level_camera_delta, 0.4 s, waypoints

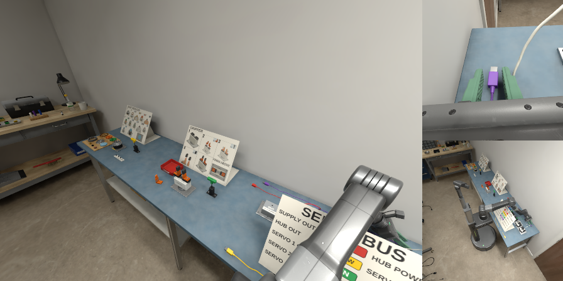R 837 727 372, 74 52 -44, -51 0 -86, 29. Base. Camera 755, 0 50 87, 100 0 0

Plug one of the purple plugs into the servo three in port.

R500511500500500500500 B500500500
